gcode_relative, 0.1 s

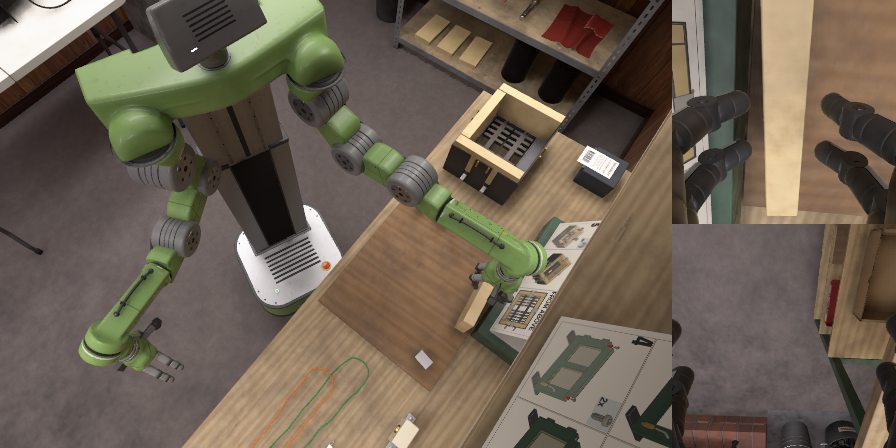R 374 -463 156, 0 0 -100, 89 46 0, 126, tips 18 -74 147, 18 74 147, -18 74 147, -18 -74 147. L 633 428 146, 0 0 -100, -87 -49 0, 44, tips 18 31 146, 18 -30 146, -18 -30 146, -18 30 146. Base. Camera 720 -63 1305, -36 16 -92, 46 89 -3

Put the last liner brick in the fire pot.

T2 G91 G1 X-0.1 Y0.1 Z-6.5 A0.0 B0.0 C0.0 S40.0
T2 M100 (thumb) 0.0 2.7 0.9
T2 M100 (index) 0.0 -4.3 1.5
T2 M100 (middle) 0.0 -4.3 1.3
T2 M100 (ring) 0.0 4.3 1.3
